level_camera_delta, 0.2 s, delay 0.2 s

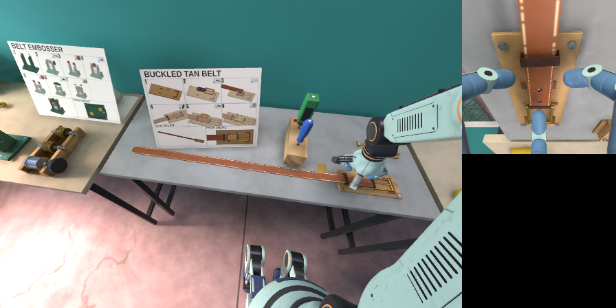R 454 570 266, 25 97 -5, 62 -12 77, 56, tips 0 -36 137, 32 18 138, -31 18 137. Base. Head 9 57. Camera 607, 0 84 54, 100 0 0

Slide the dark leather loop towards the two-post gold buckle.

R488500502500500500501t500500500i499500500m500500500
